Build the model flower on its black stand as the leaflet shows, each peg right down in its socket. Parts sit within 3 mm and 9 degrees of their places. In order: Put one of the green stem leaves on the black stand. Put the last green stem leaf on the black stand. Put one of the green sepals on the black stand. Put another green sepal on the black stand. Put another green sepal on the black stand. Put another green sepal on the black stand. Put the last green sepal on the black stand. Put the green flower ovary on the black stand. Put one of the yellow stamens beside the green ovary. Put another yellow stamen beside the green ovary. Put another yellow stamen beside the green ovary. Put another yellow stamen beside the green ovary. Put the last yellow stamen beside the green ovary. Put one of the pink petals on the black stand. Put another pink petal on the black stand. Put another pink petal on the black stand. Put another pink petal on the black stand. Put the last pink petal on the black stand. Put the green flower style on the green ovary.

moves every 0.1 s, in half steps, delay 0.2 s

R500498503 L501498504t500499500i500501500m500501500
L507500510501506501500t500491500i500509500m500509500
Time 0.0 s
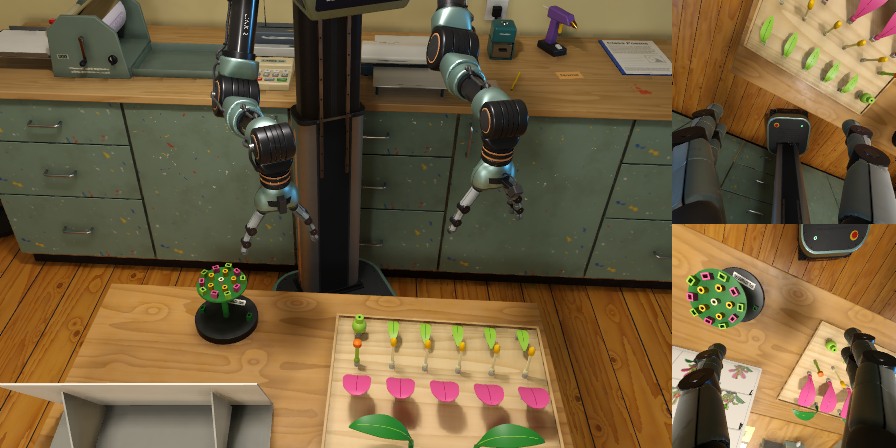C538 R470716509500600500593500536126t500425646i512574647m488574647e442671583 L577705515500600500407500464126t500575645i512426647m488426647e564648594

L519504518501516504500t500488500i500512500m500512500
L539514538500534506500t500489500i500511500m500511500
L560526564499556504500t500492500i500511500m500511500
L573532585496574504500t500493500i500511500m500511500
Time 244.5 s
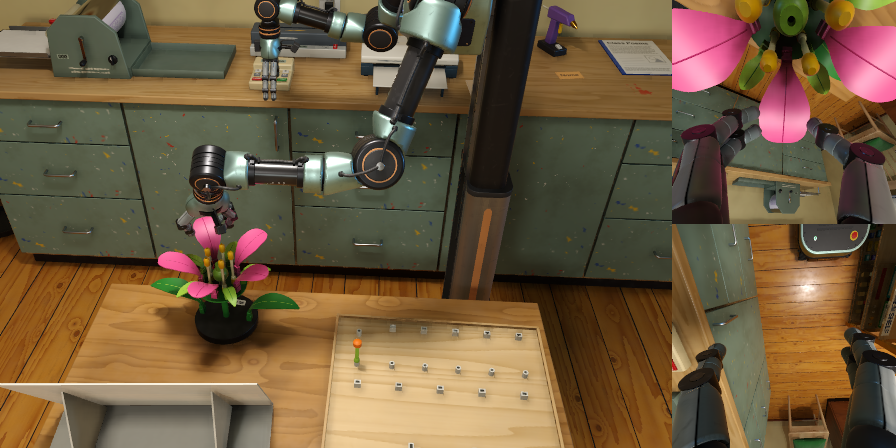C538 R453716689500600500494500400126t500425646i512574647m488574647e531671683 L429722527481590538409499458051t500534646i512466646m488467646e519667509

L501508499
L501508499
L503508500
L503506500
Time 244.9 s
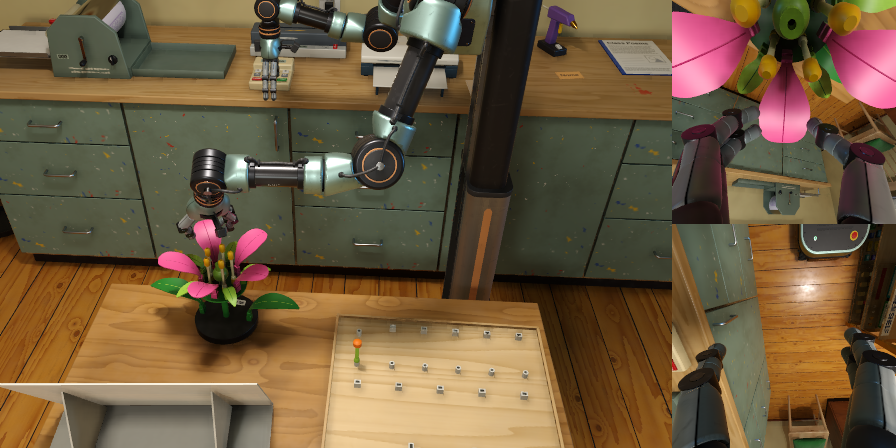C538 R453716689500600500494500400126t500425646i512574647m488574647e531671683 L428724527481590538410499457051t500534646i512466647m488467646e519667510

hold
L503498500
hold
hold
hold
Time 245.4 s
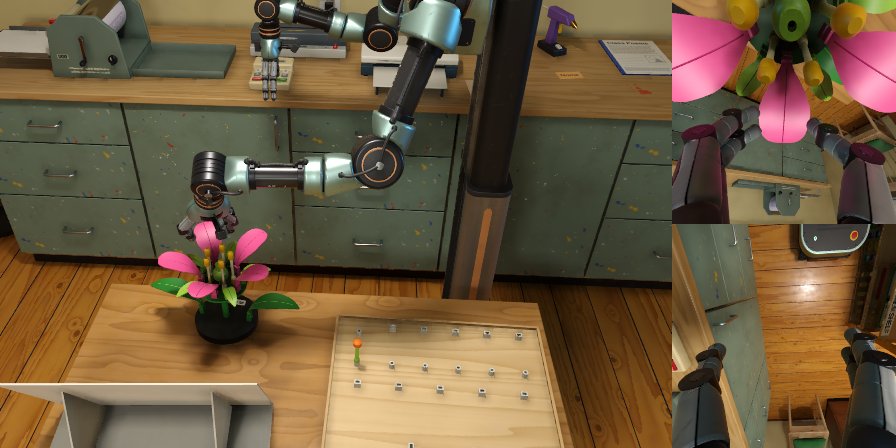C538 R453716689500600500494500400126t500425646i512574647m488574647e531671683 L429725527481590538409499458051t500534646i512466646m488467646e519667510

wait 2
Li500505500m500503500
Lt500498500i500502500m500501500
Lt500501500i500499500m500499500
Lt500502500i500498500m500498500
Lt500503500i500497500m500497500
Lt500504500i500496500m500496500
Lt500505500i500496500m500495500
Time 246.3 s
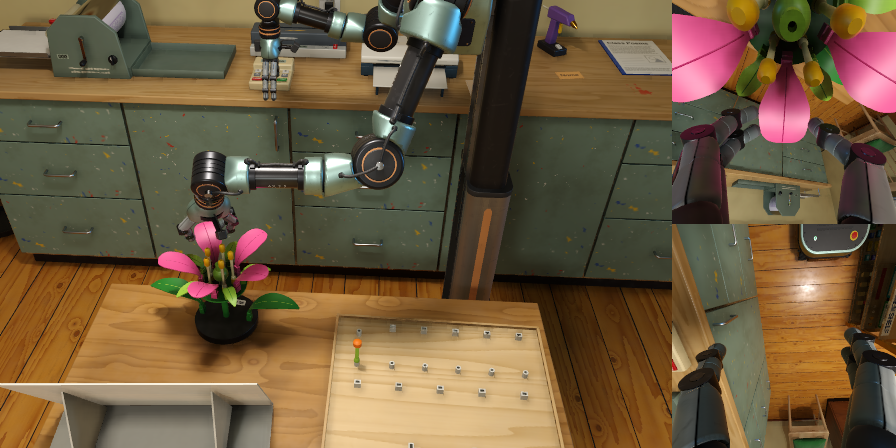C538 R453716689500600500494500400126t500425646i512574647m488574647e531671683 L429725527481590538409499458054t500536646i512464647m488465646e519667510

hold
hold
hold
L503496500
L504488496
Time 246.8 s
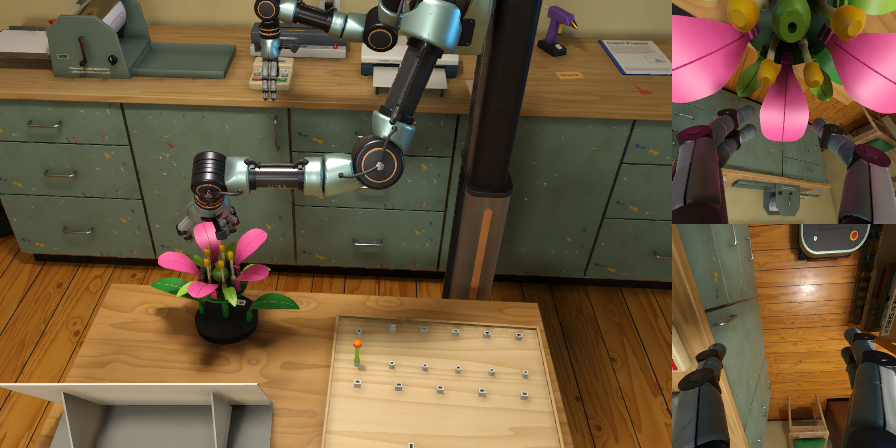C538 R453716689500600500494500400126t500425646i512574647m488574647e531671683 L429725527481591538409499457063t500541646i512460647m488461646e519667510

L508476489
L526464473496498499500
L550458457491494497500
L578466445489488495500
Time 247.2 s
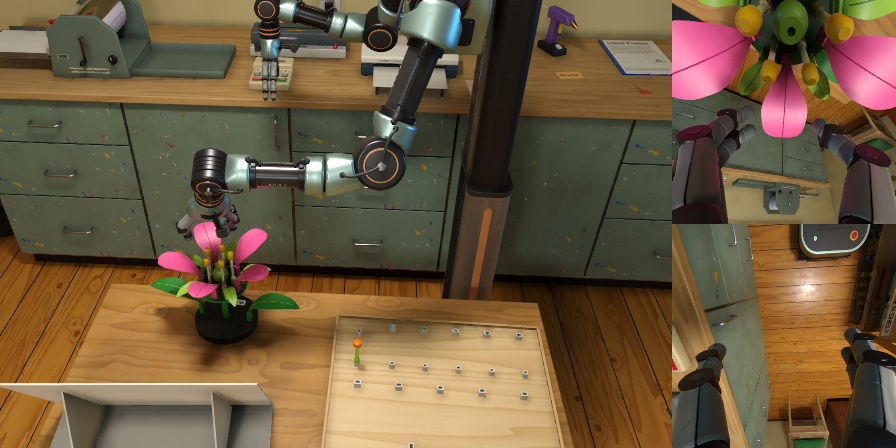C538 R453716689500600500494500400126t500425646i512574647m488574647e531671683 L430722525481591538410499457064t500541646i512460647m488460646e520667509

L598478439486482492500
L607490433484478487500
L605498432483474486500
L607508431483472483500
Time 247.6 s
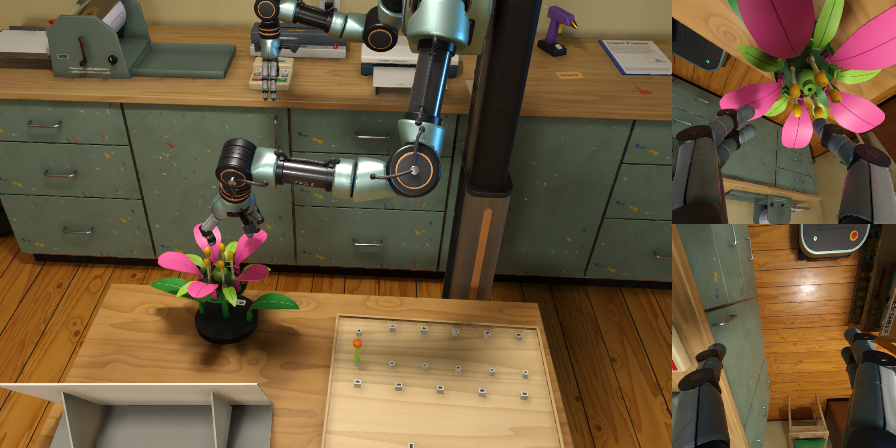C538 R453716689500600500494500400126t500425646i512574647m488574647e531671683 L449716511482595525415498447064t500541646i512460647m488460646e539660490

L604516433483474483500
L601530439487476485500
L602544443488478486500
L600560446490480487500
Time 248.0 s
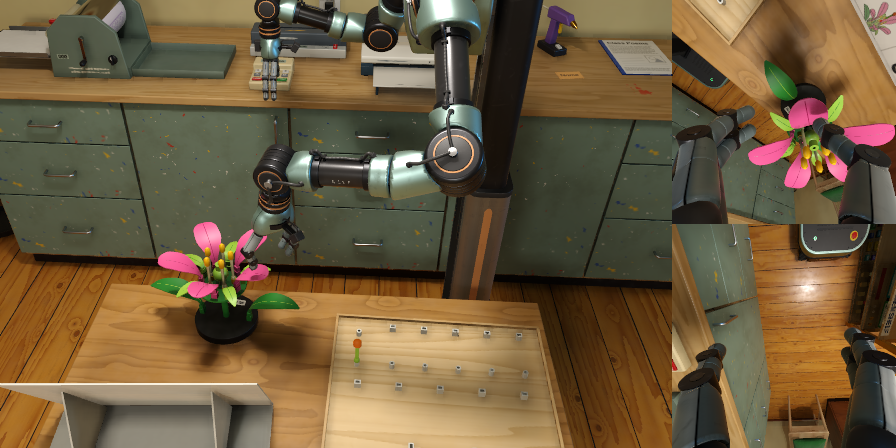C538 R453716689500600500494500400126t500425646i512574647m488574647e531671683 L471720497490599510427500431064t500541646i512460647m488460646e552641473

L593568451493484490500
L594574449494486492500
L595574448494486492500
L591566452494486494500
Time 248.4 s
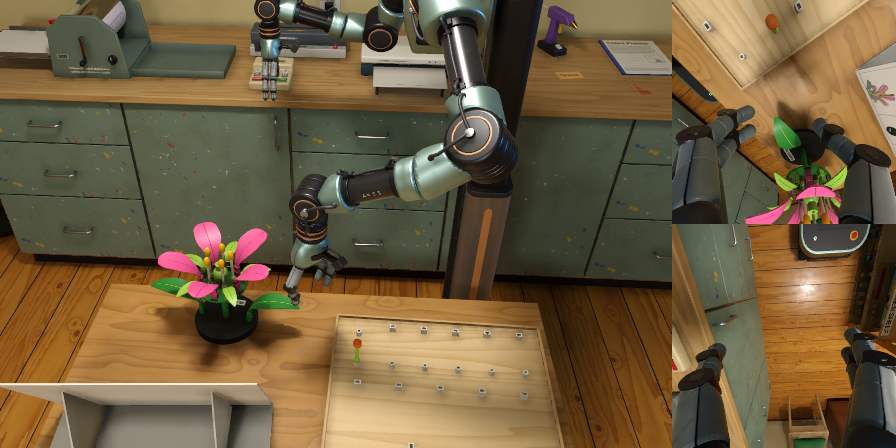C538 R453716689500600500494500400126t500425646i512574647m488574647e531671683 L489732487496600504436501423064t500541646i512460647m488460646e557634470

L584556456496486496500
L566542467497490497500
L542526480496494499500
L523512491
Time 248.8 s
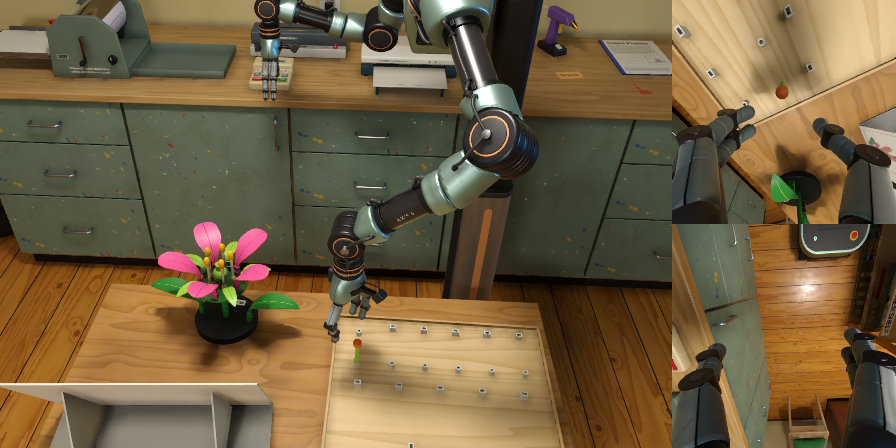C538 R453716689500600500494500400126t500425646i512574647m488574647e531671683 L507746477500600501444501417064t500541646i512460647m488460646e565634471

hold
L501498499500500500500
hold
L501498501
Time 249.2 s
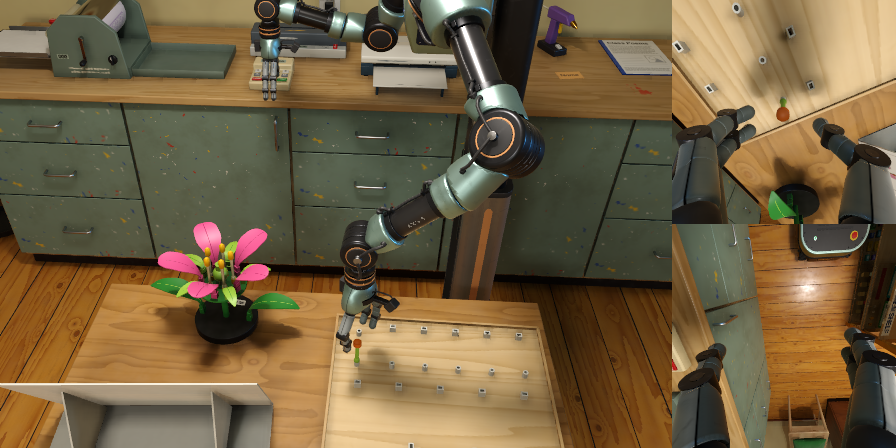C538 R453716689500600500494500400126t500425646i512574647m488574647e531671683 L511749475500600500445500416064t500541646i512460647m488460646e568635472

hold
hold
hold
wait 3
L500498503
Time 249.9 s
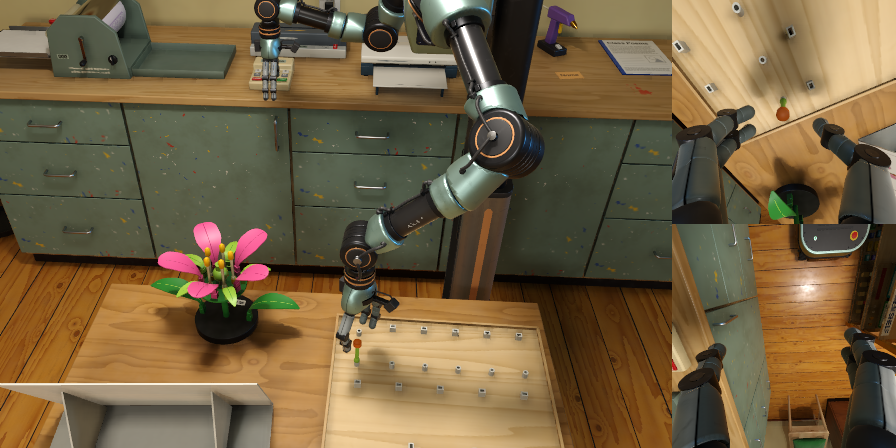C538 R453716689500600500494500400126t500425646i512574647m488574647e531671683 L511749475500600500445500416064t500541646i512460647m488460646e568635472

hold
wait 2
L501510499t500493500i500507500m500507500
L501522499t500488500i500512500m500512500
L501526501t500488500i500512500m500512500
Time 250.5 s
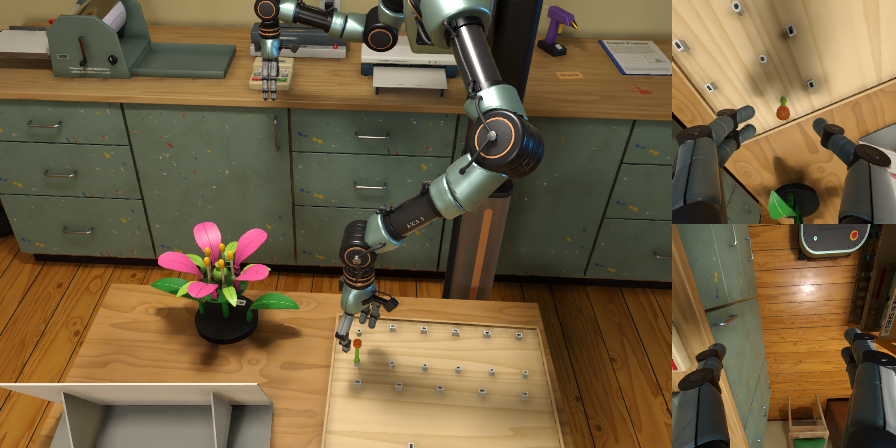C538 R453716689500600500494500400126t500425646i512574647m488574647e531671683 L510749475500600500445500416064t500541646i512460647m488460646e568635473

L501524501t500488500i500512500m500512500
L501518501t500496499i500503499m500502500
L501512501t500485495i500511497m500511497
Lt500496500i500505500m500505500
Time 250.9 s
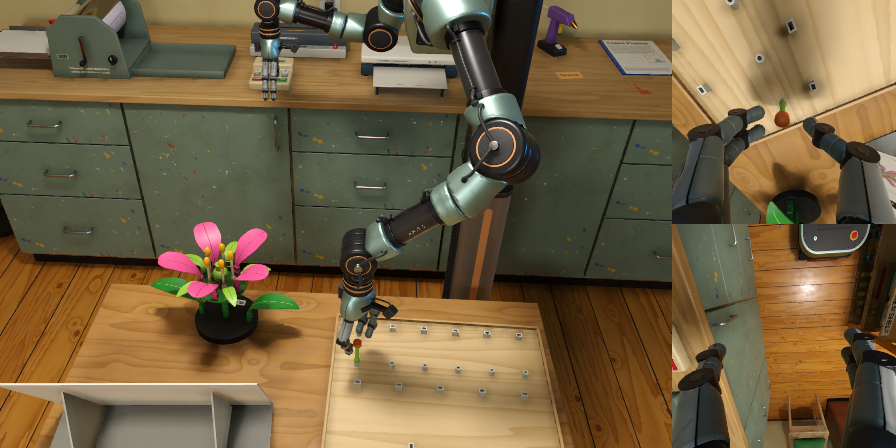C538 R453716689500600500494500400126t500425646i512574647m488574647e531671683 L510754475500600500445500416039t500528646i512472647m488473647e569642477

Lt500489497i500509498m500509498
Lt500503502i500500501m500500501
Lt500493498i500505499m500505499
Lt500501502i500501501m500501501
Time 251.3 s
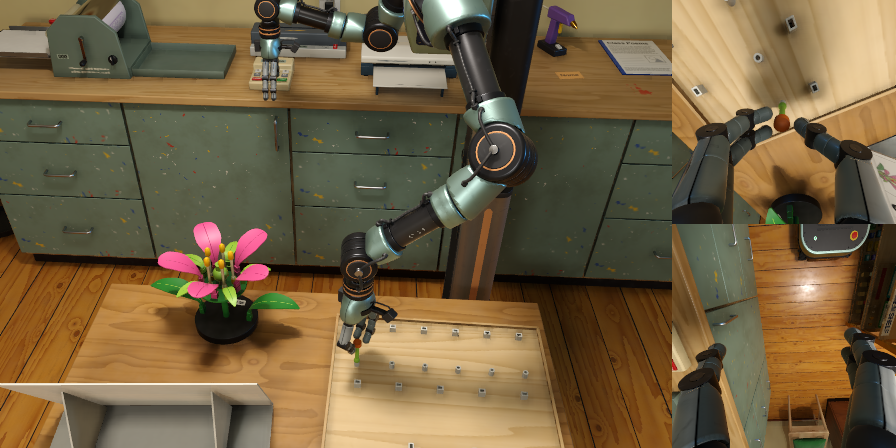C538 R453716689500600500494500400126t500425646i512574647m488574647e531671683 L510756475500600500445500416019t500517643i512482645m488481645e569644479

Lt500498501i500502501m500502501
Lt500499502i500502501m500502501
Lt500497501i500503501m500503501
Lt500496500i500504500m500504500
Lt500495500i500505500m500505500
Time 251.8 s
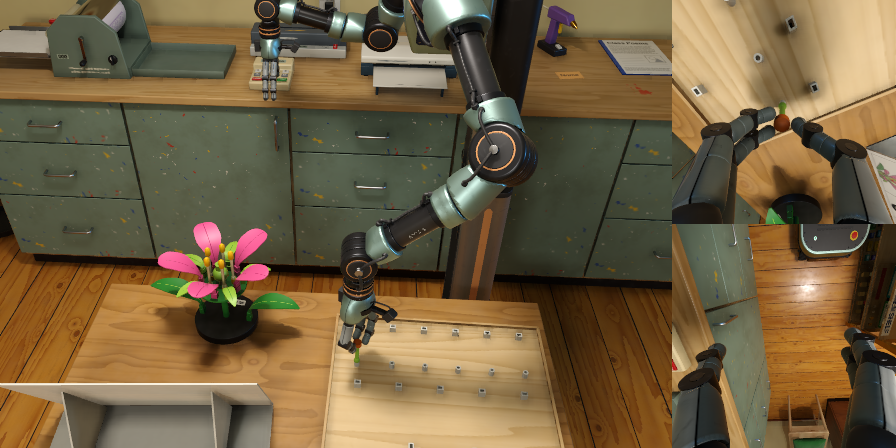C538 R453716689500600500494500400126t500425646i512574647m488574647e531671683 L510756475500600500445500416016t500516645i512483646m488483646e569644479

Lt500499500i500501500m500505500
Lt500501500m500502500
Lt500496498i500503499m500502499
Lt500493497i500505498
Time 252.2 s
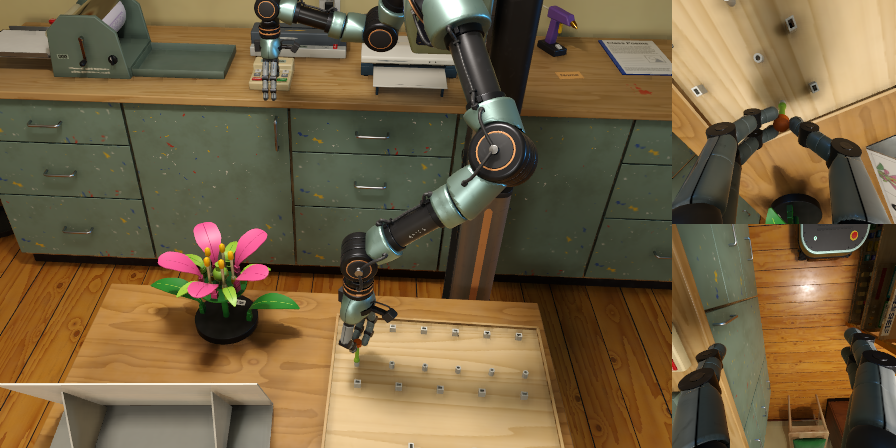C538 R453716689500600500494500400126t500425646i512574647m488574647e531671683 L510756475500600500445500416011t500514646i512486647m488487647e569644479

Lt500494498i500504499
hold
Lt500496499m500503499
hold
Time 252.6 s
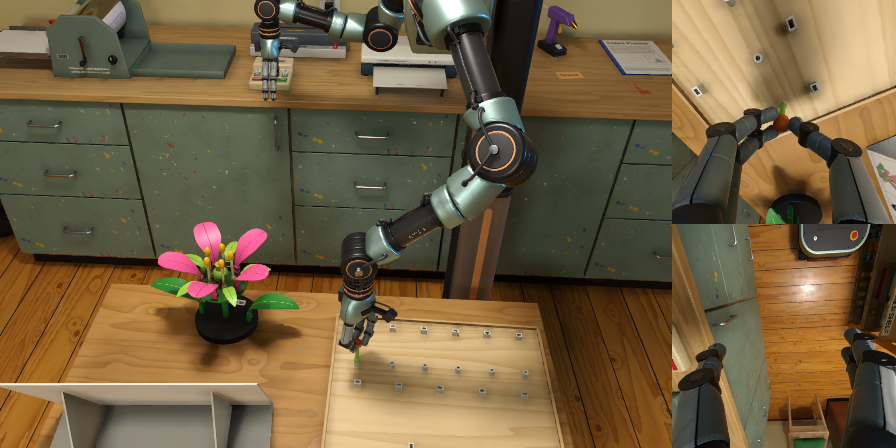C538 R453716689500600500494500400126t500425646i512574647m488574647e531671683 L510756475500600500445500416009t500513645i512486647m488487647e569644479

hold
L503482500i500504498
L499464501
L489454506499496499500
L473450516500492497500t500495498
L447438526498486493500
